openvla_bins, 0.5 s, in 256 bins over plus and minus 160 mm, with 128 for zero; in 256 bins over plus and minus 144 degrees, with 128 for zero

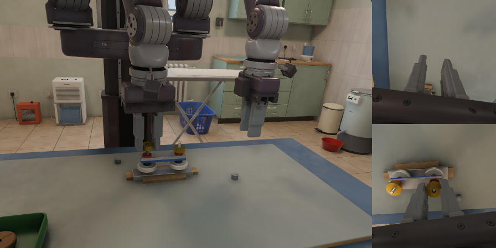R -79 39 526, -7 94 35, -93 7 -37, 25. L 146 10 586, -6 94 34, 27 34 -90, 27. Base. Camera 308, 6 -94 -34

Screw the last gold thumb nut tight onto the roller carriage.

128 132 129 126 159 139 1 106 176 101 128 128 128 73 128 128 128
